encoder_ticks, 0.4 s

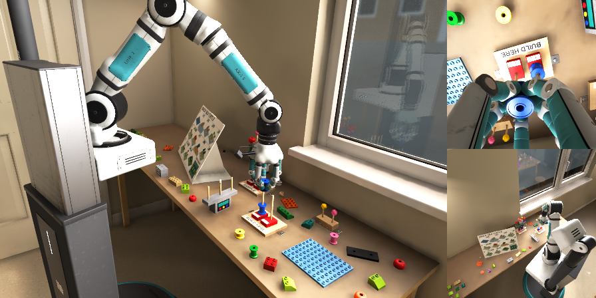R joints 50 31 108 0 41 -55, 389 -387 162, 0 0 -100, 100 10 0, 14, tips 0 -15 146, 13 -4 147, 8 11 146, -9 13 146, -16 -5 147. Torso joints 686. Base. Camera -372 -870 619, 71 62 -35, 66 -75 1
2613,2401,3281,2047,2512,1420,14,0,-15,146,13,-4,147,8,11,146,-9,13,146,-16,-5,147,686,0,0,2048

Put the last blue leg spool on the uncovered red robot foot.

2615,2447,3184,2051,2561,1443,0,0,-2,137,-9,3,132,-5,-8,131,4,-6,132,7,4,132,686,0,0,2048
